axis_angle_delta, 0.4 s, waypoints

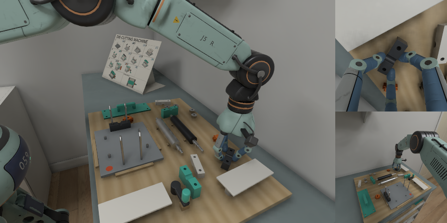R 637 -229 885, 0 -1 -100, -60 80 -1, 28, tips 0 -20 151, 20 11 147, -20 11 147. Base. Camera 308 -504 1237, 37 79 -49, 91 -41 3

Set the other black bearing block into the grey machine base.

position: -11.8 4.6 7.4; rotation: -0.16 -0.08 -0.98 17.7; gripper: 1.3; thumb: 0.0 1.0 -0.4; index: -0.3 -0.7 -0.2; middle: 0.4 -0.8 -0.2
base: 0.0 0.0 0.0
